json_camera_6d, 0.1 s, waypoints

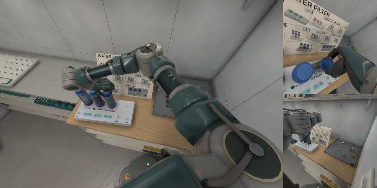R -207 -14 649, 0 56 83, 76 -54 36, 33, tips 15 22 124, 24 69 126, 6 70 126, -10 42 56, -22 41 51. Base. Head -27 56. Camera 739, 0 -56 -83
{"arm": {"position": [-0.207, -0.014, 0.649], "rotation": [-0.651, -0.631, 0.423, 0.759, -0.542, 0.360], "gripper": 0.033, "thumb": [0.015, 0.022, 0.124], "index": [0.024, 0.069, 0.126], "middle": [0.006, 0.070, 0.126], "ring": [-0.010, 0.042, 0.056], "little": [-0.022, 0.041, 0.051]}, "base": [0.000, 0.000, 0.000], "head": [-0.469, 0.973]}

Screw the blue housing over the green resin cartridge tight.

{"arm": {"position": [-0.207, -0.014, 0.648], "rotation": [-0.657, -0.624, 0.423, 0.754, -0.546, 0.365], "gripper": 0.019, "thumb": [0.015, 0.023, 0.124], "index": [0.024, 0.069, 0.126], "middle": [0.006, 0.070, 0.126], "ring": [-0.011, 0.042, 0.056], "little": [-0.021, 0.041, 0.052]}, "base": [0.000, 0.000, 0.001], "head": [-0.468, 0.972]}
